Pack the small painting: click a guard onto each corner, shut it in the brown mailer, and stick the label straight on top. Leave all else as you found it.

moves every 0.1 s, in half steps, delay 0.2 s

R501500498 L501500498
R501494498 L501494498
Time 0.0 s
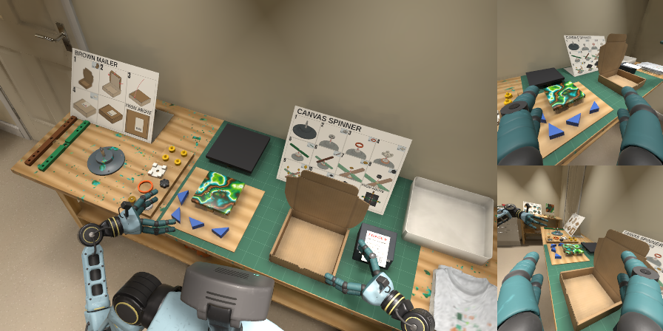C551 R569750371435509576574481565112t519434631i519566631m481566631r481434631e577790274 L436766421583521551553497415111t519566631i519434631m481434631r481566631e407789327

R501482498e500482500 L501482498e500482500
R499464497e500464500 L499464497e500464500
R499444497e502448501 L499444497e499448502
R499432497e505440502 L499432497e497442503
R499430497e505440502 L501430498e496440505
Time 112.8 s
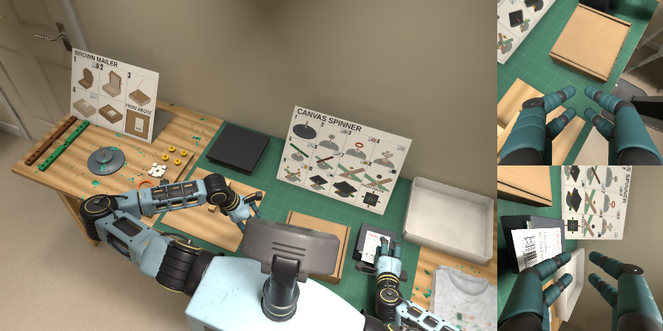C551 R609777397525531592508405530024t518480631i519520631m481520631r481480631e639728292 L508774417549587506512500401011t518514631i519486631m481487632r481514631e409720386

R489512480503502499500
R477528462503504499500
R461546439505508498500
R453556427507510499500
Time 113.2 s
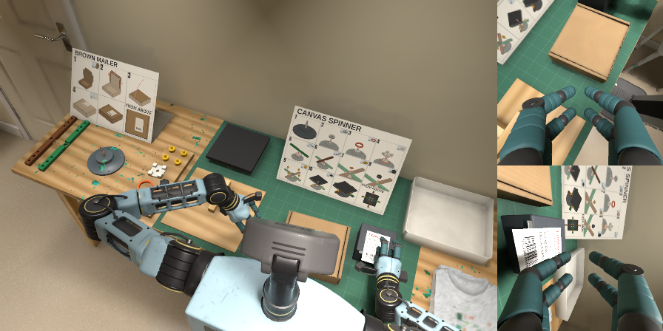C551 R609777396526530592508405529024t518480631i519520631m481520631r481480631e639728292 L507774417549587506511500401011t518514631i519486631m481487632r481514631e409719386

R450568426507510499500e479552504
R455574434507510499500e476558509
R469576462e477554518
R486570492 L501500498
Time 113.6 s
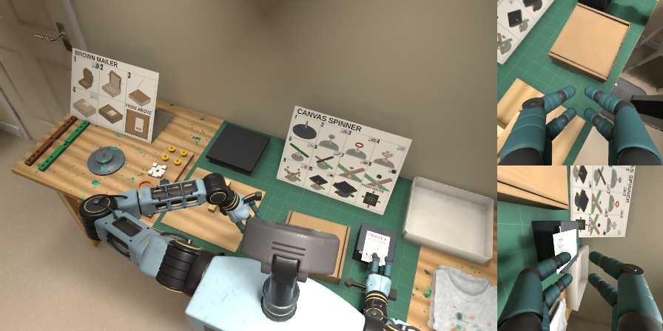C551 R602786386530528591509404526024t518480631i519520631m481520631r481480631e637734291 L507774417549587506511500401011t518514631i519486631m481487632r481514631e409719386

R497548507
R501528507
hold
hold
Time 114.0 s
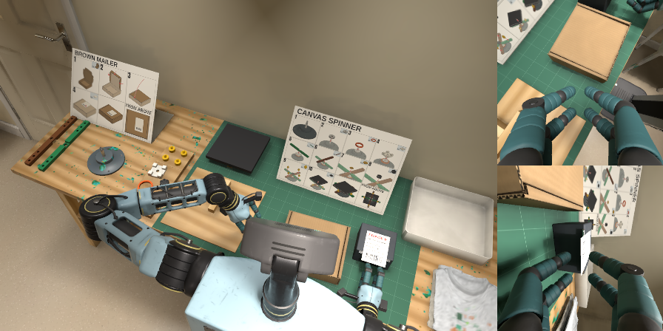C551 R600796384533526591509403524024t518480631i519520631m481520631r481480631e633741294 L507774417549587506511500401011t518514631i519486631m481487632r481514631e409719386

hold
hold
R505500518
R513502536
R519502552
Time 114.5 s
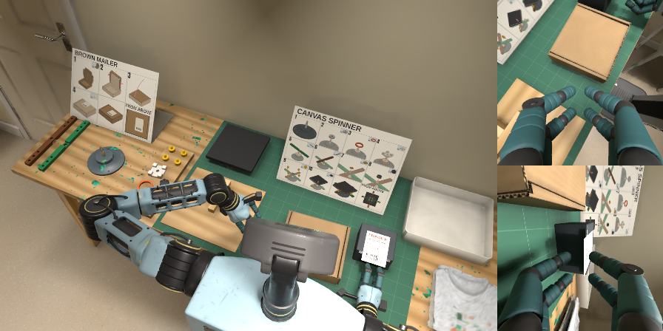C551 R600797384533526591509403524024t518480631i519520631m481520631r481480631e633742295 L508774417549587506511500401011t518514631i519486631m481487632r481514631e409719386

R522502555
R515500541
hold
R503498508
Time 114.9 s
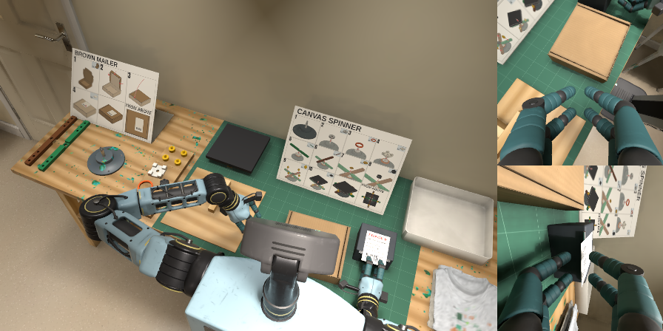C551 R602798391533526591509403524024t518480631i519520631m481520631r481480631e633743297 L508774417549587506511500401011t518514631i519486631m481487632r481514631e409719386

hold
hold
hold
Rt500504500i500496500m500495500r500505500
hold
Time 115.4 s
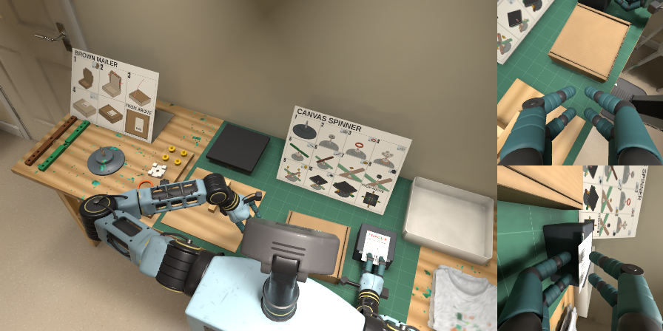C551 R603797393533526591509403524024t518480631i519520631m481520631r481480631e633743299 L508774417549587506511500401011t518514631i519486631m481487632r481514631e409719386

Rt500504500i500496500m500495500r500505500
Rt500504500i500496500m500495500r500505500
Rt500504500i500496500m500495500r500505500
Rt500504500i500496500m500495500r500505500
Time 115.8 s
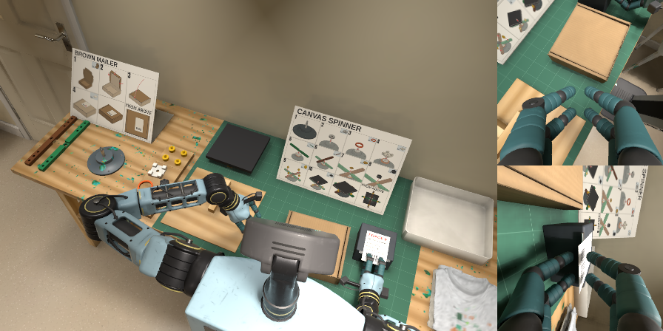C551 R603797393533526591509403524016t518484631i519516631m481515631r481485631e633743299 L508774417549587506511500401011t518514631i519486631m481487632r481514631e409719386

Rt500504500i500496500m500495500r500505500
Rt500504500i500496500m500495500r500505500
Rt500504500i500496500m500495500r500505500
Rt500504500i500496500m500500499r500504500
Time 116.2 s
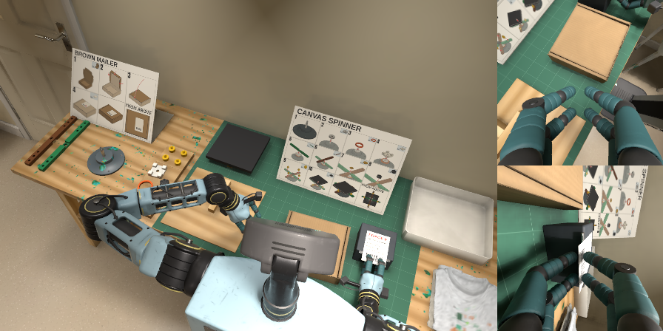C551 R603797393533526591509403524006t518489631i519512631m481509631r481491631e633743298 L508774417549587506511500401011t518514631i519486631m481487632r481514631e409719386

Rt500504501i500496501m500501500r500503500
Rt500504500i500496500r500501499
Rt500503498i500494497m500491497r500508496
Rt500511493i500482490m500479490r500519489
